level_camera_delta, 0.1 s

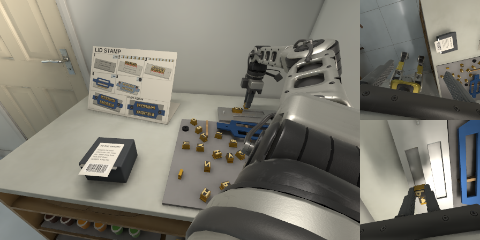R 302 356 631, -1 100 0, -13 0 -99, 21. L -271 2 155, 0 100 0, 58 0 82, 110. Base. Head -55 35. Camera 1278, 0 58 82, 100 0 0

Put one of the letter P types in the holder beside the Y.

R500514500500500500491 L500500500 B500500500
